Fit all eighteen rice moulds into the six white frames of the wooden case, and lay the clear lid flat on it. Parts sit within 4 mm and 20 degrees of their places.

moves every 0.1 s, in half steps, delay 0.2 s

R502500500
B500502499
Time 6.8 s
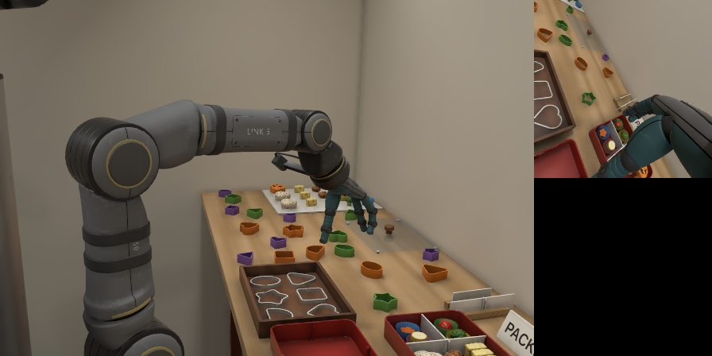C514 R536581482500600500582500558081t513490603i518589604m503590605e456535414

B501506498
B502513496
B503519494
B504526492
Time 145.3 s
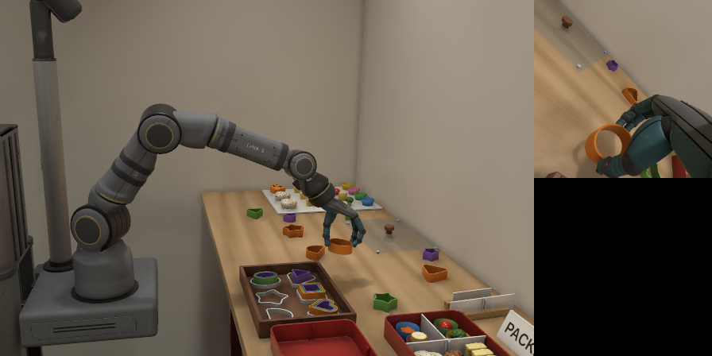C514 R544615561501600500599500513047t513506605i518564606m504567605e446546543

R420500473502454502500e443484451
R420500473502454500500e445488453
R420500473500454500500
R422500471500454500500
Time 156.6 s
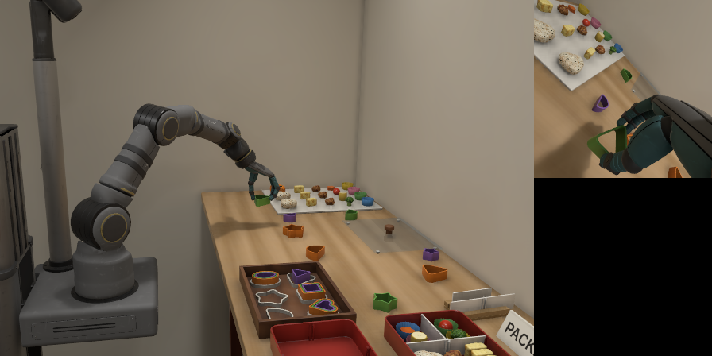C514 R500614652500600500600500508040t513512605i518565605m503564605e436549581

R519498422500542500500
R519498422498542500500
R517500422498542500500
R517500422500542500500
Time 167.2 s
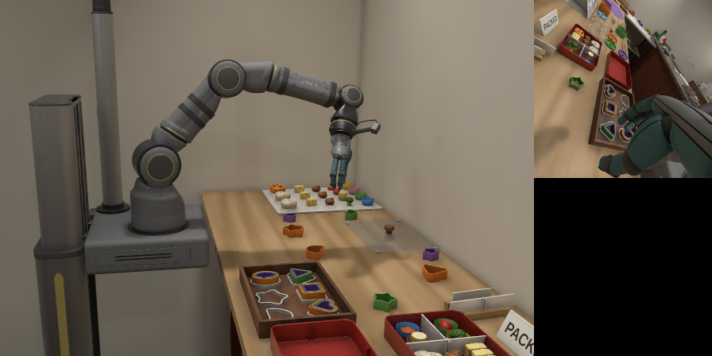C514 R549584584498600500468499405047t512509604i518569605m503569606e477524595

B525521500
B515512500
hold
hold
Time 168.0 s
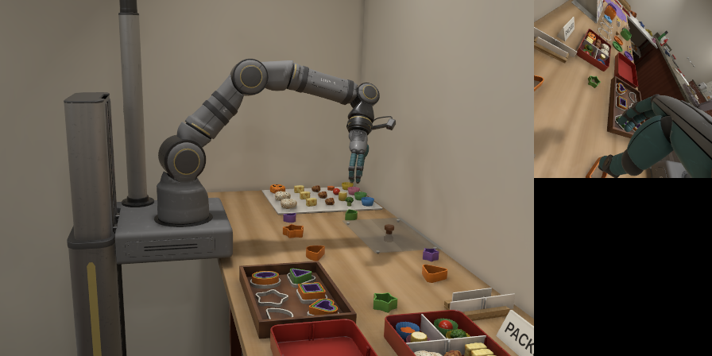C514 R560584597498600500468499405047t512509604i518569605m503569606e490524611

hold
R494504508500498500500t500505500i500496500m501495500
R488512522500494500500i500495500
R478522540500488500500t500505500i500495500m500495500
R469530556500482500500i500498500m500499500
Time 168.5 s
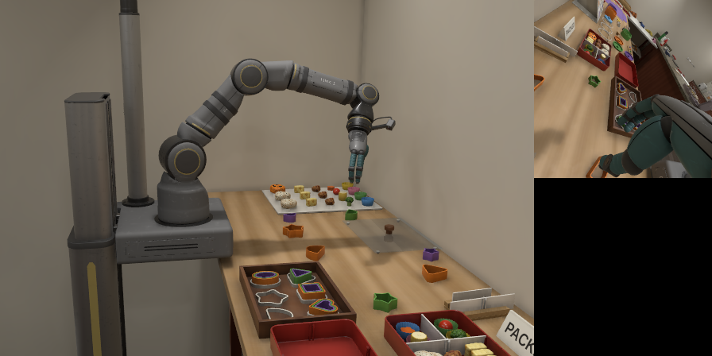C514 R559584598498600500469499405043t512511604i518567605m503567606e490524612

R459540576500478500500t501506499i500496499m500498499
R451546591500474500500t501500500i500499500m500499500
R447550599502472500500t500499500
R445552599502470500500
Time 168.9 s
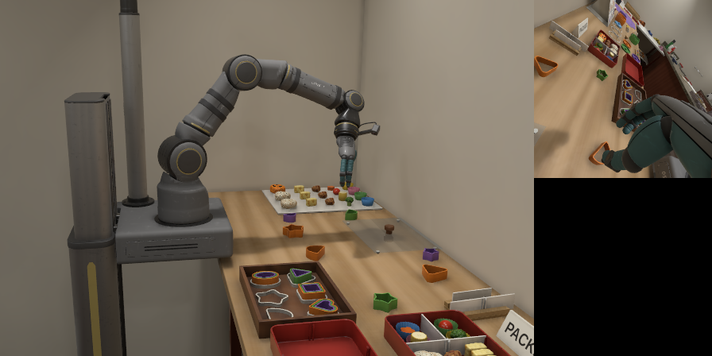C514 R552592612498600499482499402033t513517604i518562605m504563605e484520615

R445552599502470500500
R445552599500472498500
R445552599500472498500
R445554599502472500500
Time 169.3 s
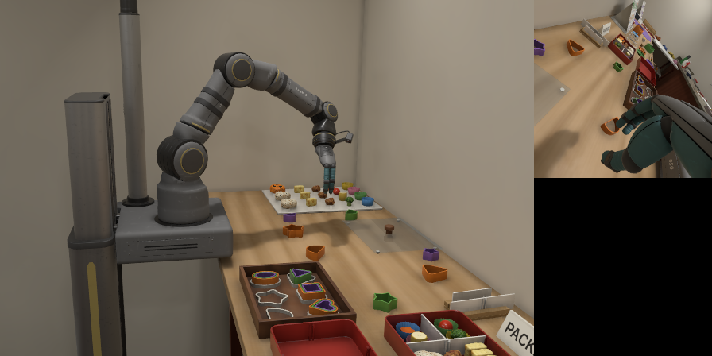C514 R543600629499600499499499400036t513515604i518563605m503563605e480520619

R445552599502470500500
R447550599502470500500
R445544601502470500500
R447542599502472500500
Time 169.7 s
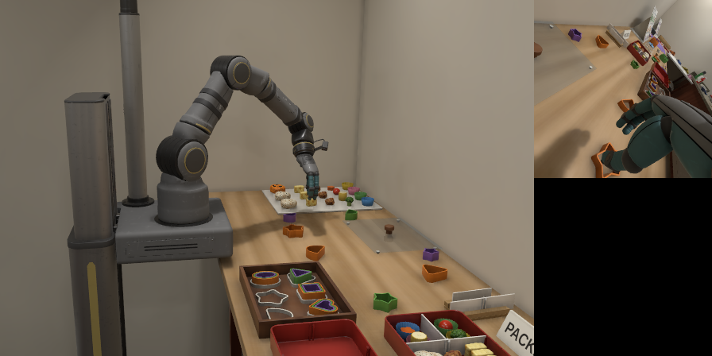C514 R533610647500600500517500402036t513515604i518563605m503563605e478521626

R453544583500476500500
R465546564500482500500
R480540538502488500500
R492530518502494500500
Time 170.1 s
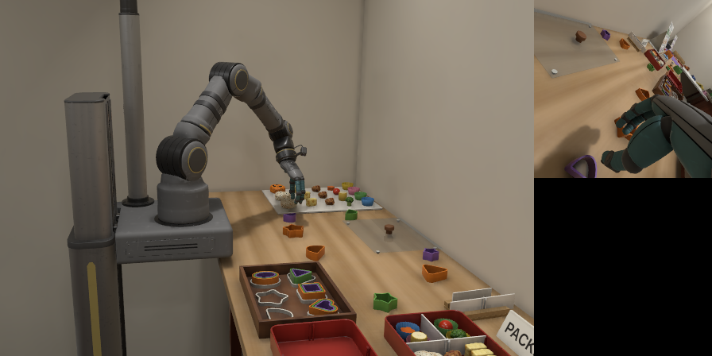C514 R524619665500600499534499406036t513515604i518563605m503563605e476526635

R498518504
hold
hold
hold
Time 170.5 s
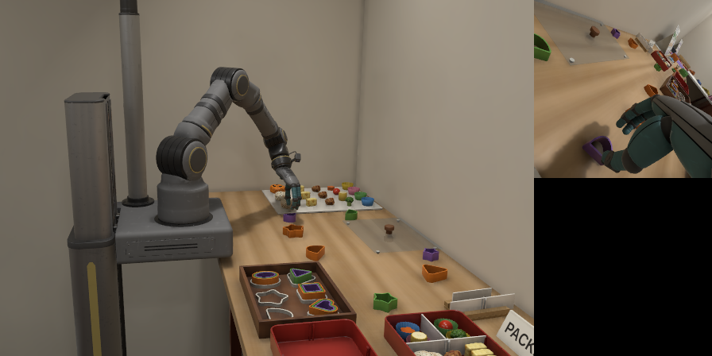C514 R522624669500600500538500407036t513515604i518563605m503563605e476530639

R500508498
R500518498
R500530498
R500534500
R500530500
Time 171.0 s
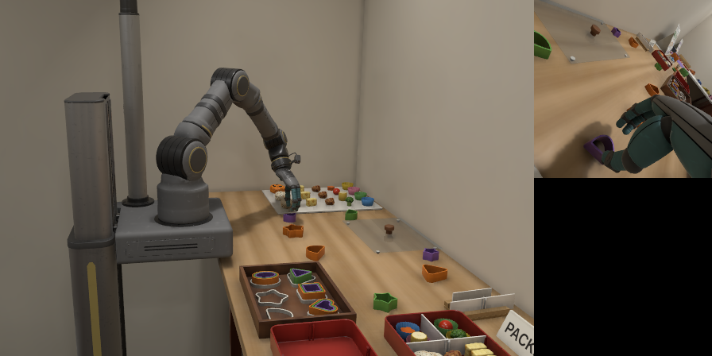C514 R522625669500600500538500407036t513515604i518563605m503563605e477531639

R500524498
hold
hold
hold
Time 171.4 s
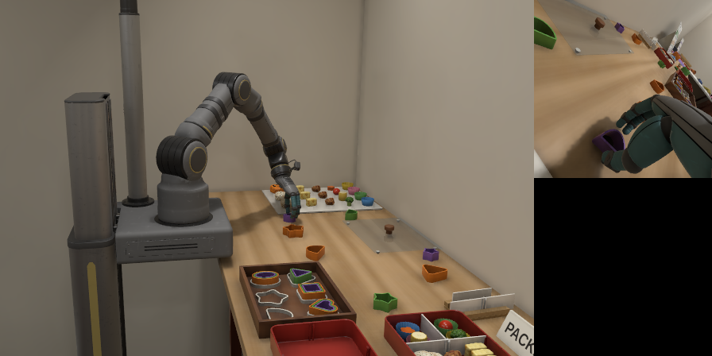C514 R522631669500600500538500407036t513515604i518563605m503563605e478534641

hold
Rt500505500i500495500m500495500
hold
Ri500494500m500494500
Rt500504500i500494500m500494500
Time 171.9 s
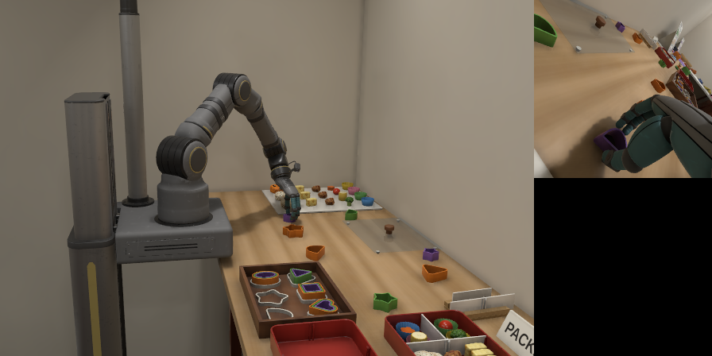C514 R522632669500600500538500407031t513517604i518561606m503561606e478534641

Ri500494500m500494500
Rt500499500i500494500m500494500
Rt500503499i500498499m500499499
Rt500508499i499497499
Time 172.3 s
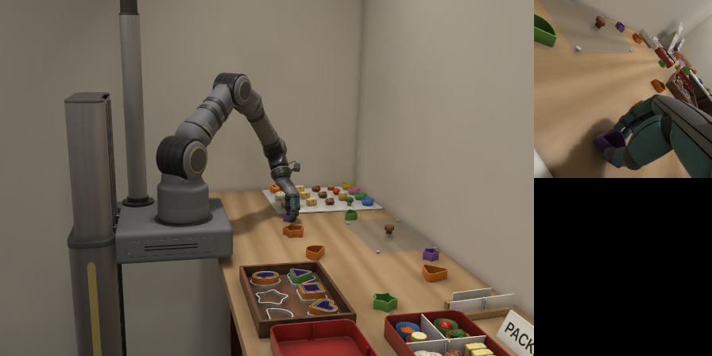C514 R522632669500600500538500407023t513519605i518555606m503555606e478534641

R502494498
R502482498t501508499i500496499m500498499e504492490
R500462498m500497499
R500440496500498500500
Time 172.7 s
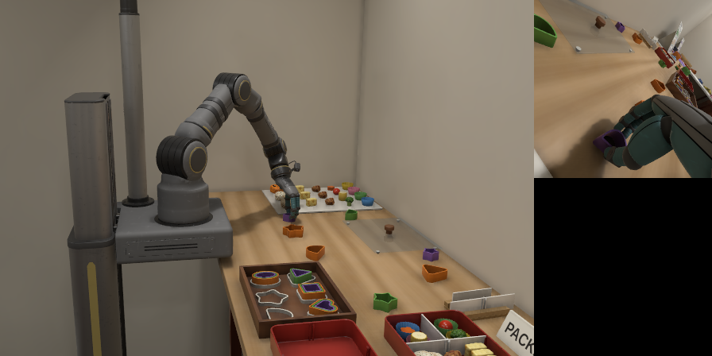C514 R522631669500600500538500407022t513521605i518555606m503555605e478533641

R500422480500494500500
R503412456500488500500
R509420426500480500500
R517444402500472502500
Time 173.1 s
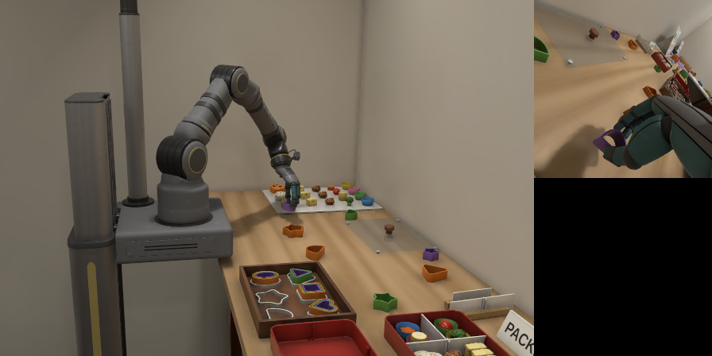C514 R522620667500600500540500408022t513520605i518555606m503555605e476528637

R537470396500466502500
R563488403498464500500
R587496417498464500500
R599498425500468500500
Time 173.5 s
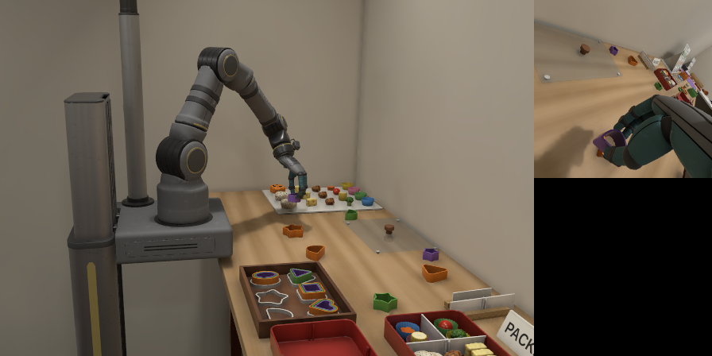C514 R526611650500600501556501417022t513520605i518555606m503555605e470516623

R601500427500472500500
R599498423500474498500
R591500415500478498500
R583500405500480500500
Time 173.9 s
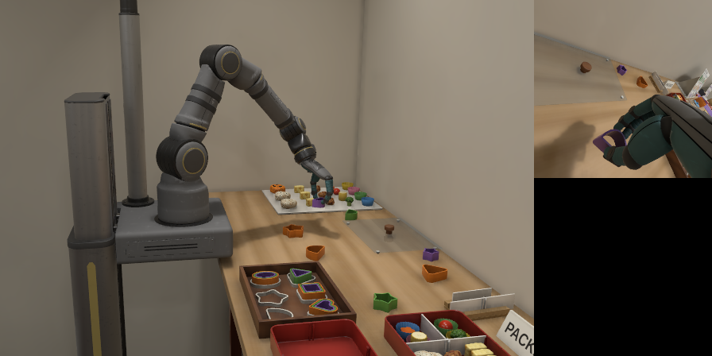C514 R543610636499600500571501430022t513520605i518555606m503555605e472515617

R571500397500482500500
R561498393500482498500
R551498387500484498500
R541498382500484498500
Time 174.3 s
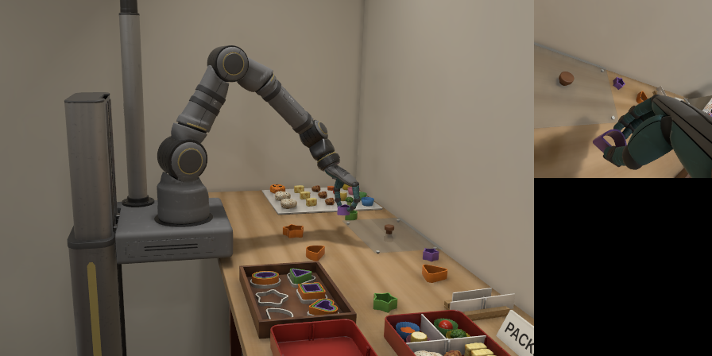C514 R558611618499600500580501440022t513520605i518555606m503555605e477515612

R531500378500486500500
R523500378500486500500
R513498378500486500500
R503498376500486500500
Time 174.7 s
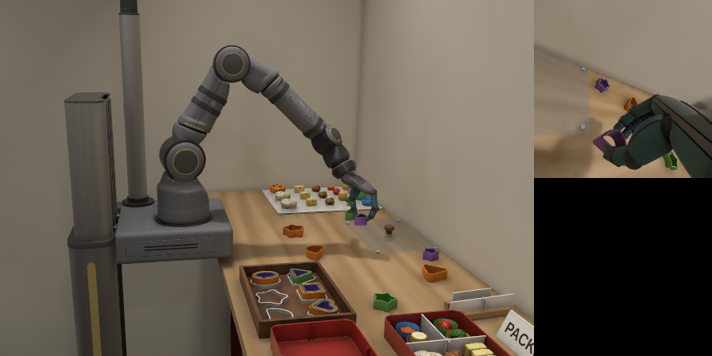C514 R565610597499600500586500448022t513520605i518555606m503555605e479515606

R493498376500486498500
R485500376500486498500
R477500378500486500500
R467500380500486500500
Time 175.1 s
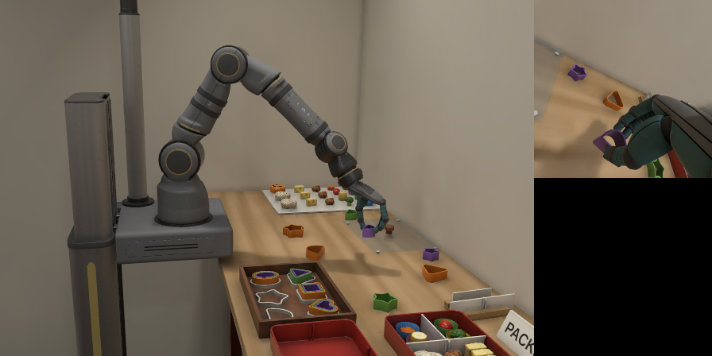C514 R565610571500600500590500457022t513520605i518555606m503555605e480515592

R457500381500486500500
R447500385500486500500
R439500389500484500500
R431500395500484500500
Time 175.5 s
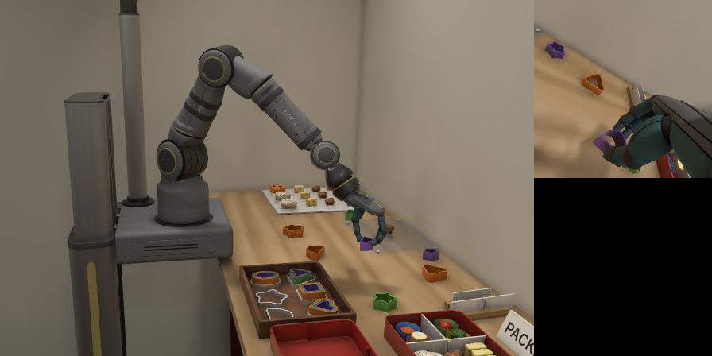C514 R559611553500600500593500464022t513520605i518555606m503555605e475515580

R421498401500482500500
R411498411500482500500
R403498421500480500500
R397498433500478500500e379542445
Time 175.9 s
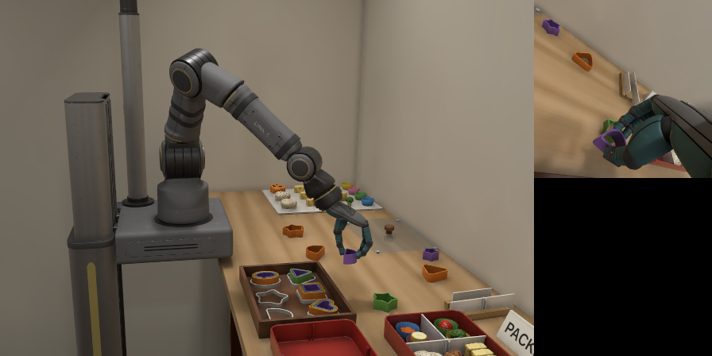C514 R545611534500600500597500475022t513520605i518555606m503555605e462518563

R391498441500474500500e375550456
R385498449500470500500
R393506445500466500500
R407518433500462500500
